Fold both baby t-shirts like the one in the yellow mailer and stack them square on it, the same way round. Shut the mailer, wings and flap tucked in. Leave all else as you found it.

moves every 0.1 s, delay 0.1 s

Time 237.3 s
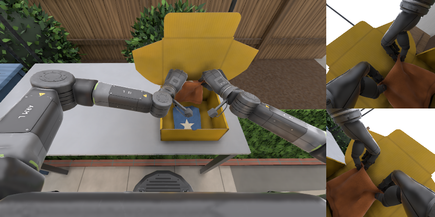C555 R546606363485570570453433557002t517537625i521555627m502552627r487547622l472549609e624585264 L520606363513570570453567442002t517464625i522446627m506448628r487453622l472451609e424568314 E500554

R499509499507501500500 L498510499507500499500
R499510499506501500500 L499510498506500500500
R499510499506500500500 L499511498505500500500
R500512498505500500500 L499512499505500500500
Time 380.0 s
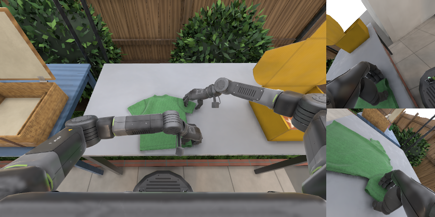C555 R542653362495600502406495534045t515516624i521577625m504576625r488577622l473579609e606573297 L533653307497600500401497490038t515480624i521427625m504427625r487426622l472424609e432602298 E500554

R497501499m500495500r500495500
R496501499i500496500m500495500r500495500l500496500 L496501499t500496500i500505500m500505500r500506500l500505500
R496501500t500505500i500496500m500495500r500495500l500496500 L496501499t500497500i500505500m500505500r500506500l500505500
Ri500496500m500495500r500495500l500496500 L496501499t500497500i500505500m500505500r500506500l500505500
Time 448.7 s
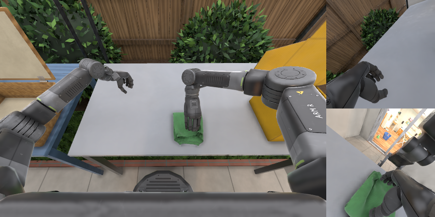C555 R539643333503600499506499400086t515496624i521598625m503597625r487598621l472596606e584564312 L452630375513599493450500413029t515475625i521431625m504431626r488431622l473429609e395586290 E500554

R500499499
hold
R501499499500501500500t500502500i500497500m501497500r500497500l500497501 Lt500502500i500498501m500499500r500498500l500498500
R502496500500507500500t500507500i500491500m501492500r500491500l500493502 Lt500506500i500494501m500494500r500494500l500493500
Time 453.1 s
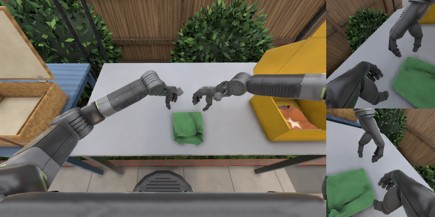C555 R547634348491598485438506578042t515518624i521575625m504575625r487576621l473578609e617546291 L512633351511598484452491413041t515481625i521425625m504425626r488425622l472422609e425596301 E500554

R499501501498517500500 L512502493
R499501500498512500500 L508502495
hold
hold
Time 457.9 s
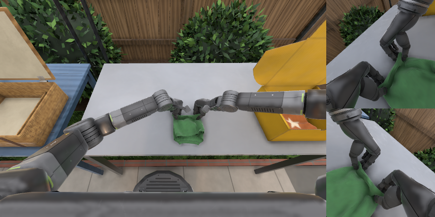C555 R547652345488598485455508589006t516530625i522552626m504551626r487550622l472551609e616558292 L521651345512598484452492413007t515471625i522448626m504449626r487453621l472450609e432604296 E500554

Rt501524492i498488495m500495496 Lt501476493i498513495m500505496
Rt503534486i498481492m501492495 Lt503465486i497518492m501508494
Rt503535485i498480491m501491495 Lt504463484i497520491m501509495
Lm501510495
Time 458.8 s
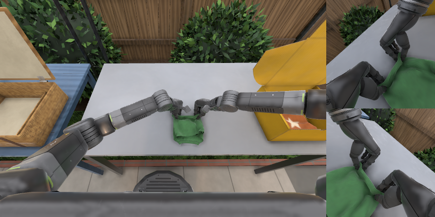C555 R547651345488598484455508589003t516533625i522550626m503551626r487547622l472549609e616558292 L520651345512598484452492413002t515467625i522449626m504449626r487453621l472451609e431604296 E500554

R501480494498499501500i497479490e505490495 L497481494498499499500
R501479493497499500500t504535484e508494491 L497480493497499499500
R501479492497499500500i497478490m504489495 L498479493
R501478492499500500500 L498478493499500499500
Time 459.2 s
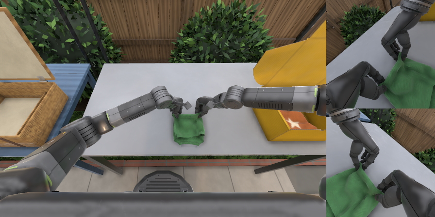C555 R547644342486597480453511588002t516534625i522552626m501551626r487547622l472549609e618553290 L520644342513597481453489412002t516466625i522449626m506449626r487453621l472451609e430602297 E500554

R501477491501500500500 L498477491
R500476489t503536484m499488494 L498477489501500500500
R500475488501500500500 L498476488e496492506
R500474489501500500500 L498474490501500500500
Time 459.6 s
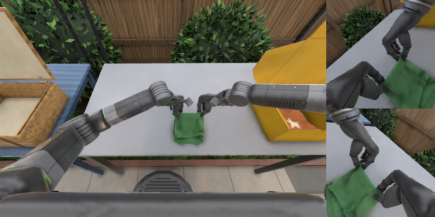C555 R547636340486597480453511588002t517534625i522551626m507551627r487547622l472549609e622550285 L520636339514597480453489412002t516466625i522449626m506449626r487453621l472451609e429601298 E500554

R500473491502500500500 L499473492502500500500
R500472494503500500500m501487493 L499472494503500500500
R501470496503500499500t503537483 L499470496504501500500
R500468498504500499500e506488489 L499469498505501500500e501495505
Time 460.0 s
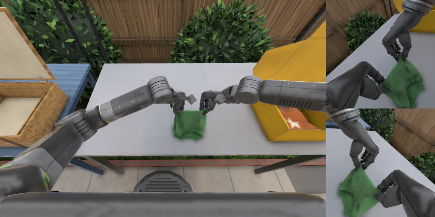C555 R547624336485598484453508588002t516534625i522551626m503551627r487547622l472549609e625547280 L520624336514598484454492412002t516466625i522449626m506449626r487453621l472451609e428597301 E500554

R500469499505500500500e506488489 L499469499505500500500e502487510
R500469500506500500500 L499468500506500501500
R500468500506500500500 L498468501506500501500
R501468500506500500500 L499470500505500500500
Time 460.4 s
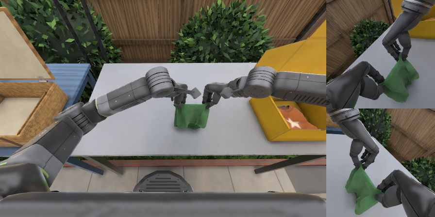C555 R547611336485598491453501588002t516534625i522551626m501550626r487547622l472549609e628542276 L520611336514599491454499411002t516466625i522449626m506448626r487453621l472451609e428592305 E500554

R500469500506500500500 L499469501505500500500
R500470501505500499500 L498471502505500500500
R500471503505500499500 L498472502505500500500
R500472503504500500500 L498473503505501500500
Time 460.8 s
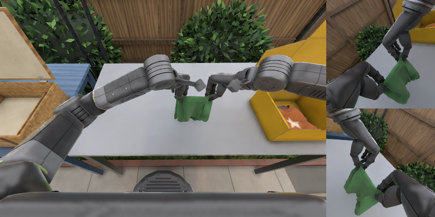C555 R547601337485599498453495588002t516534625i522551626m501550626r487547622l472549609e629540272 L520600337514599498454505411002t516466625i522449626m506448626r487453621l472451609e430587308 E500554

R500473504504500500500 L499473504504501500500
R500474504504500499500e500491497 L499475504504500500500
R500475505504500499500e501492497 L499476505504500500500
R500477505504500500500e500493497 L498477505503500500500
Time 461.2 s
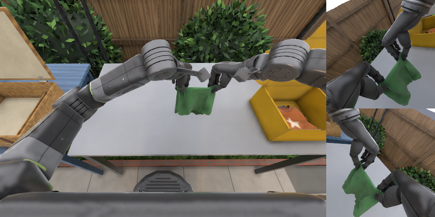C555 R547590339485599504453490588002t516534625i522551626m501550626r487547622l472549609e630537270 L520590339514599504453510412002t516466625i522448626m506448627r487453621l472451609e432581311 E500554

R500479505503500500500 L498479505503500500500
R500479505503500500500 L499480505503500500500e498480507
R500479505503500500500 L499479505503500500500e495475507
R500480505504500500500 L498480506503500500500e496478506
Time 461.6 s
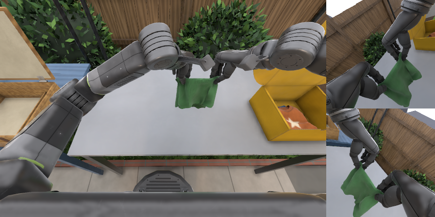C555 R547580342485599509453485587002t516534625i522551626m501551627r487547622l472549609e629534270 L520580341514599510453515413002t516466625i522448626m506448627r487453621l472451609e432575314 E500554

R500482505 L498483505503500500500
R500488503502500499500 L498489503
R500494500
hold
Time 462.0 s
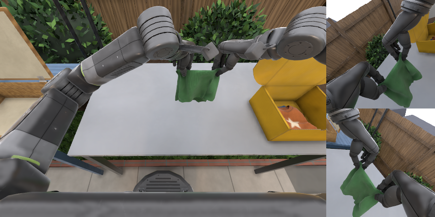C555 R547573344485598513453482586002t516534625i522551626m501551627r487547622l472549609e629533270 L520573344514598513454518413002t516466625i522448626m506448627r487453621l472451609e432568316 E500554

hold
hold
hold
hold
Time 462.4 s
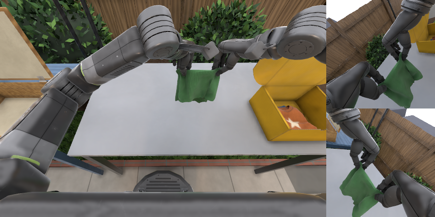C555 R547573344486598513453482586002t516534625i522551626m501551627r487547622l472549609e629532270 L520573344514598513454518413002t516466625i522448626m506448627r487453621l472451609e432568315 E500554

hold
hold
hold
hold
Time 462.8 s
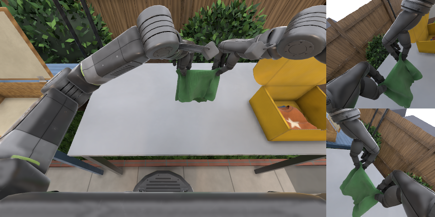C555 R547573344486598513453482586002t516534625i522551626m501551627r487547622l472549609e629532270 L520573344514598513454518413002t516466625i522448626m506448627r487453621l472451609e432568315 E500554

hold
hold
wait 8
B500498500
B500493500
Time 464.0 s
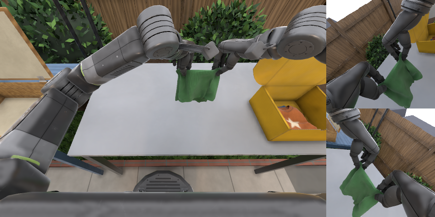C555 R547573344486598513453482586002t516534625i522551626m501551627r487547622l472549609e629532270 L520573344514598513454518413002t516466625i522448626m506448627r487453621l472451609e432568315 E500554

B500486500
B500479500
B500473500
B500467500
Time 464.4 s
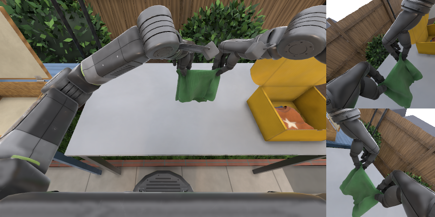C555 R548573344486598513453482586002t516534625i522551626m501551627r487547622l472549609e630532270 L520573344514598513454518413002t516466625i522448626m506448627r487453621l472451609e433568316 E500554

B500462500
B500457500
B500453500
B500448500
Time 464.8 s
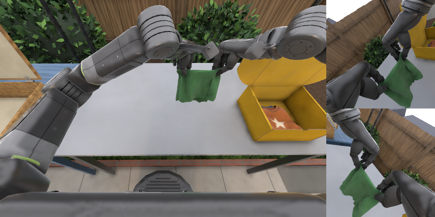C555 R547573344486598513453482586002t516534625i522551626m501551627r487547622l472549609e629532270 L520573344514598513454518413002t516466625i522448626m506448627r487453621l472451609e432568316 E500554

B500444499
R502499499 B500442499
B500441500
B500439500
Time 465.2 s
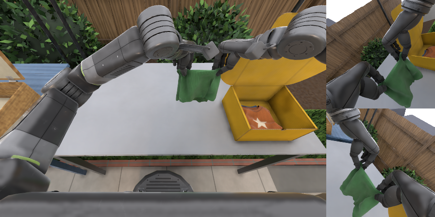C555 R547573344486598513453482586002t516534625i522551626m501551627r487547622l472549609e629532270 L520573344514598513454518413002t516466625i522448626m506448627r487453621l472451609e432568316 E500554

B500437500
B500436500
B500437500
B500438499
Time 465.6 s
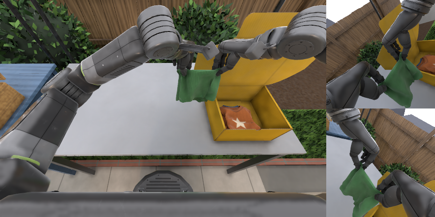C555 R547573344486598513453482586002t516534625i522551626m501551627r487547622l472549609e633532270 L520573344514598513454518413002t516466625i522448626m506448627r487453621l472451609e435568316 E500554

B500440499
B500442500
B500445500
B500449500
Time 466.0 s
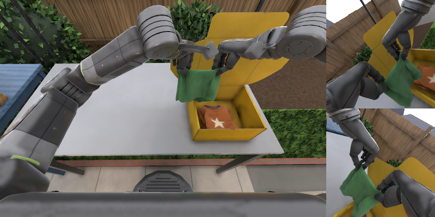C555 R547573344486598513453482586002t516534625i522551626m501551627r487547622l472549609e628532270 L520573344514598513454518413002t516466625i522448626m506448627r487453621l472451609e431568315 E500554

B500453500
B500457500
B500463500
B500468500
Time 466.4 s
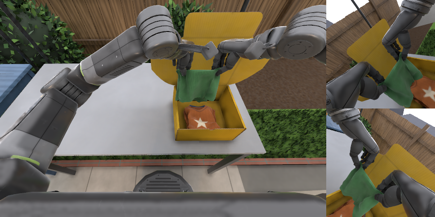C555 R547573344486598513453482586002t516534625i522551626m501551627r487547622l472549609e628532270 L519573344514598513454518413002t516466625i522448626m506448627r487453621l472451609e431568315 E500554

B500473500
B500480500
B500487500
B500493500
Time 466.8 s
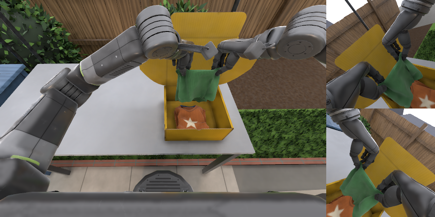C555 R547573344486598513453482586002t516534625i522551626m501551627r487547622l472549609e629532270 L519573344514598513454518413002t516466625i522448626m506448627r487453621l472451609e431568315 E500554

hold
hold
hold
hold
